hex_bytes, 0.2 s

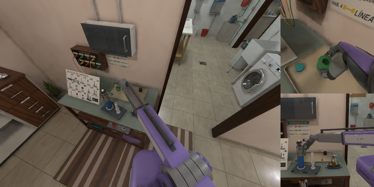R -248 778 766, -35 94 0, -6 -3 100, 47, tips 15 14 122, 24 76 123, 6 76 123, -8 29 66, -17 31 57. Base. Head 4 49. Camera 863, 0 76 65, 100 0 0

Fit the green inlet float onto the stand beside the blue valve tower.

89E63E6BF7DA8476EEA71800800800800800800800800800800800800800800800800800800800800
